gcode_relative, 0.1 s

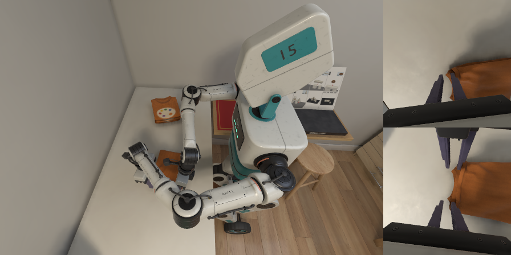R 397 170 828, 21 13 -97, -16 -97 -17, 24. L 525 147 829, -9 8 -99, -18 -98 -7, 24. Base. Camera 334 490 1675, 1 -64 -77, -100 -3 1

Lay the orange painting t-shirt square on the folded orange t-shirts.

T1 G91 G1 X-0.8 Y-2.9 Z7.9 A0.0 B0.0 C0.0 S30.3
T2 G91 G1 X-1.0 Y-2.8 Z8.5 A0.0 B0.0 C0.0 S29.9
